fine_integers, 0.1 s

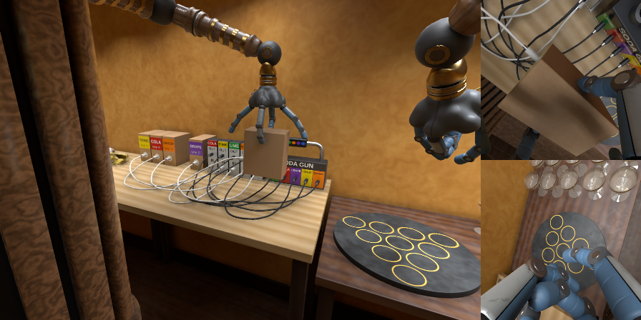R 486 -648 278, 48 -34 -81, -66 47 -58, 0, tips 0 22 144, 17 0 179, 0 -25 103, -18 0 179. L 620 -144 257, 0 0 -100, 100 3 0, 78, tips 0 48 178, 140 0 161, 0 -49 179, -139 0 161. Base. Camera -225 -417 429, 88 39 -29, 41 -91 1
48568,-64796,27791,-12629,24411,-7853,0,0,2205,14445,1707,26,17872,-2,-2464,10341,-1752,8,17850,62003,-14381,25715,-21897,-22478,-17,7761,0,4798,17800,13959,-9,16096,-11,-4924,17945,-13855,-10,16132,0,0,0

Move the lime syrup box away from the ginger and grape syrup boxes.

48493,-64727,27879,-12629,24396,-7864,3,0,2904,13651,1702,19,17817,-2,-2549,11138,-1692,21,17795,61225,-17253,26304,-21505,-22941,-40,6269,0,1031,15957,13990,-10,16073,6,294,14951,-13971,-11,16031,-1,5,5
